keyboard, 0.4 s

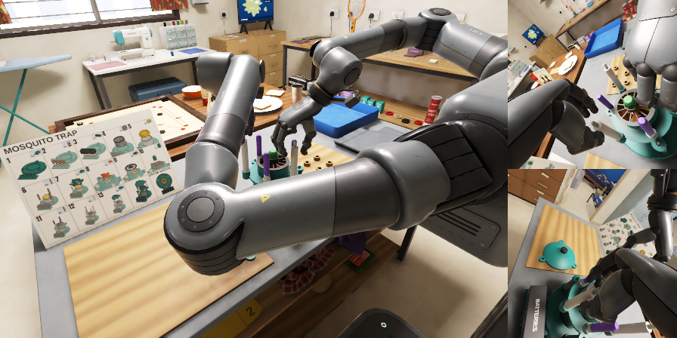R 88 358 624, -2 100 2, -99 -2 -10, 35, tips 17 20 124, 26 71 125, 6 71 125, -13 42 60. L -40 336 674, 0 100 0, -25 0 -97, 34, tips 16 -22 123, 26 -71 124, 6 -75 125, -15 -69 121. Base. Camera 598, -2 55 83, 100 4 0

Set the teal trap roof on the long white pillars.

R> d10 r57 w14 e4 z46 thumb 0 -14 0 index 1 17 0 middle 0 18 0 ring 0 -2 5 L> a20 r29 s49 e9 z27 thumb 0 6 1 index 0 -4 1 middle 0 -6 0 ring -1 -10 0
